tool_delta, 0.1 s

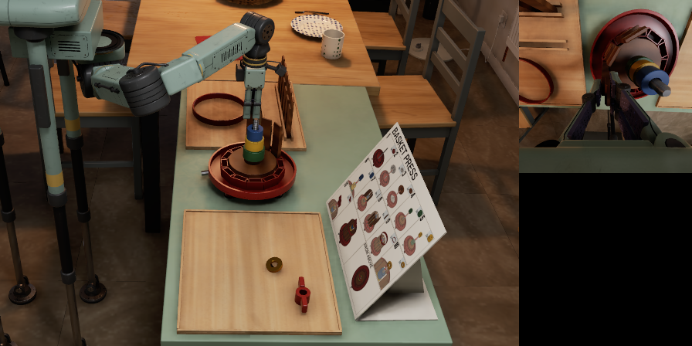R 45 1003 1659, 0 100 0, 9 0 -100, 11. Base. Camera 1187, 4 59 81, 100 -7 0

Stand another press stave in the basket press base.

R501500516500500500489
